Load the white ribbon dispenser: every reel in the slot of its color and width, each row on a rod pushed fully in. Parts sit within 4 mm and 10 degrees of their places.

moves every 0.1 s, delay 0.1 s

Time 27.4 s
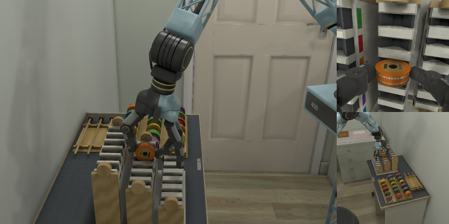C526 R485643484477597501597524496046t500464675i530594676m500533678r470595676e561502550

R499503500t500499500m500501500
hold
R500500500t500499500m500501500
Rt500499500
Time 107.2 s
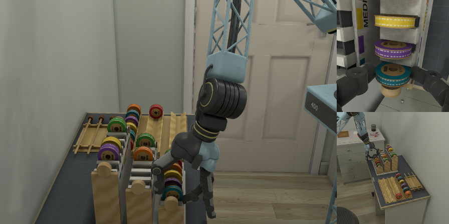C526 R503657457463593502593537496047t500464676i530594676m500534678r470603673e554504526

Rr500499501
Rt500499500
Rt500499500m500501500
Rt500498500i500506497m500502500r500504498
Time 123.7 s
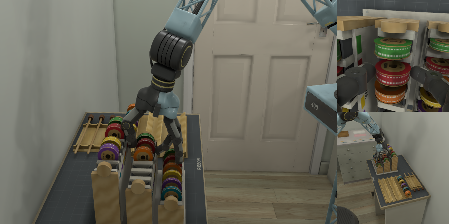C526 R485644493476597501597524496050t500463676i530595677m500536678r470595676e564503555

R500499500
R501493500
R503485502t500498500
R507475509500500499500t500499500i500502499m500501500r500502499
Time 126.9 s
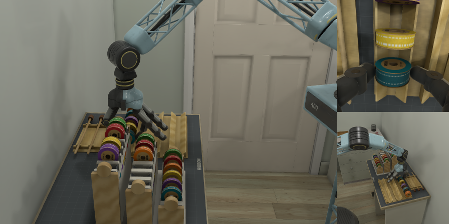C526 R465670552500600501600500496050t500462676i530625657m500536678r470621660e554537590

R501500501t500512497i500495504m500481495r500499501
Rt500516495i500491507m500475492r500495504
R500500500t500514496i500492506m500479493r500493506
Rt500514497i500492506m500480495r500492506
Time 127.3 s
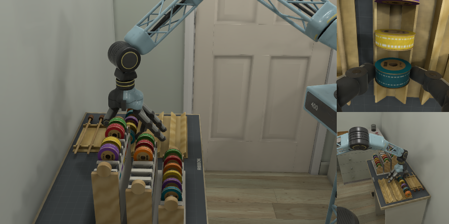C526 R466670552500600501600500496045t500464675i530618663m500533678r470617663e555537590

R500496500t500512498i500492505m500482496r500493505
R500488500t500511498i500492505m500483496e504497502
R500475499i500492505r500499501
R500461498t500510498i500492505m500484496
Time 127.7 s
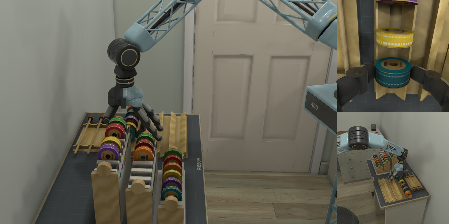C526 R466667552500600501600500496046t500464676i530608669m500534678r470607671e555537590

R500451492t500509498i500492505m500486496
R500448482t500508498i500491504m500486497
R500451473m500487497e507477486
R499453467i500495502
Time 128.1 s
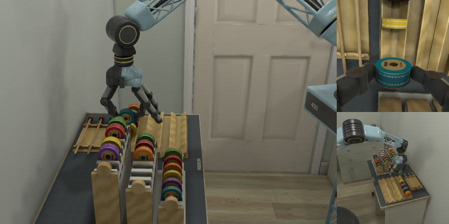C526 R465647547500600501600500496046t500464676i530598675m500534678r470608670e561526587

R499454466
R499454465
R499457463
R498461459
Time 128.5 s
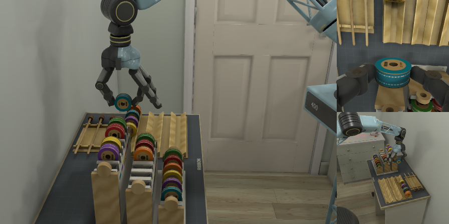C526 R465627533500600501600500496046t500464676i530595676m500534678r470608670e563517579

R498471453e493492478
R498483448
R497492445
R497497443
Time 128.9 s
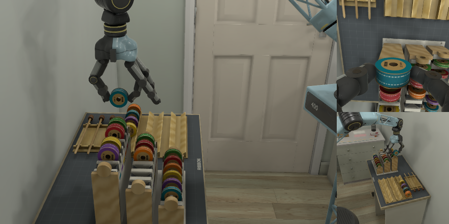C526 R464617513500600501600500496046t500464676i530595676m500534678r470608670e560513570

R498499442499500500500
R498500442
R497500443e481507470
R497499442e481508469
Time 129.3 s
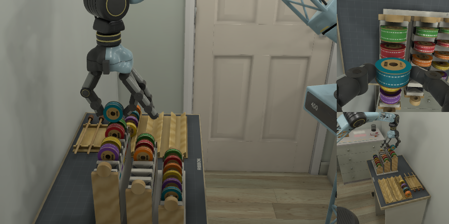C526 R463616488501600500600499496046t500464676i530595676m500534678r470608670e553513557

R498499443e481509467
R498500443e483509466
R498506452e484510470
R499516467e486511480
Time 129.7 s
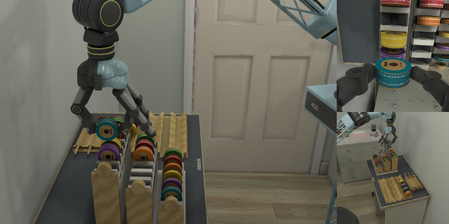C526 R462616464501600500600499496046t500464676i530595676m500534678r470608670e545517542

R499522484e490511490
R500521495e493509497
R500514500r500499500
R500506501
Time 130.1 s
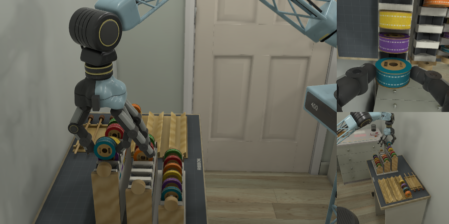C526 R462624458501600501600499496046t500464676i530595676m500534678r470608670e540522536

R500501501r500498501
Rr500495503
hold
R500502500
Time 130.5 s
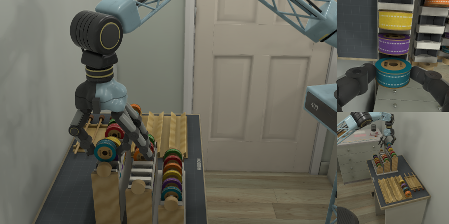C526 R462625458500600500600500496046t500464676i530595676m500534678r470604672e539522537

R500506499
R500511499
R500514499
R500514500
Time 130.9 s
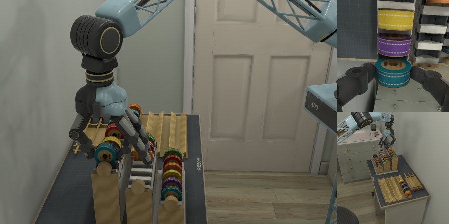C526 R462628458500600500600500496046t500464676i530595676m500534678r470602673e539523537

R500512500
R501509500t500504500m500494499
R501505500t500499500m500499500
Rm500501500
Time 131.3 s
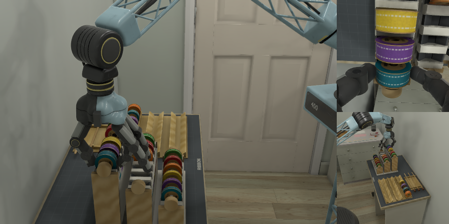C526 R462633458501600500600499496047t500464676i530595676m500534678r470602673e537525536

hold
Rt500499500m500501500
Rm500501500
Rt500498500m500502500
R500496500t500498500
R500489500
R500479504i500510495r500507495
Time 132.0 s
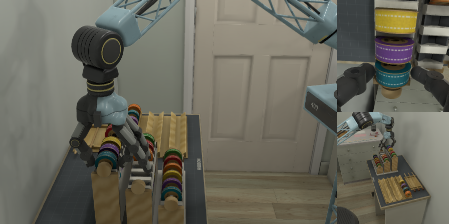C526 R462633458500600500600500496053t500461676i530595676m500537678r470602673e537525536

R501470513i500517491r500513491
R501472528t500498500i500517490m500502500r500515490e515486519
R502484544i500516489r500515489e516488529
R502496553i500513490r500510492e516491534
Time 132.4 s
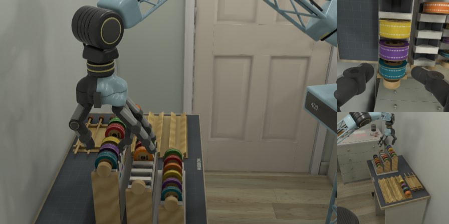C526 R462622463500600500600500496054t500460676i530609668m500538678r470613666e542520540

R502499556i500510493r500506494e517492535
R503500556i500506495e517494533
R503500556i500503497r500502498e517494532
R502500556r500502499e517495530
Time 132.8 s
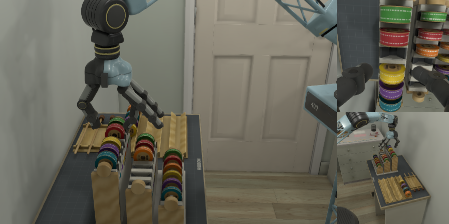C526 R463621486500600500600500496057t500459676i530623658m500539678r470623658e549516555

R502500556e518496529
R503501556e518498528
R503502556e517499527
R502507554e514502526
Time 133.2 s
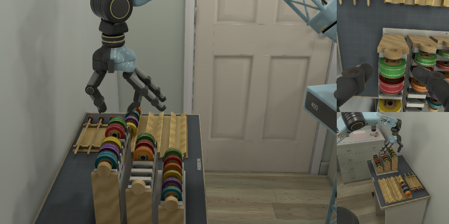C526 R464621510500600500600500496057t500459676i530624657m500539678r470625657e557514567

R502515552e511506525
R502524549e507510524
R502531546e504513523
R501534544e502516522
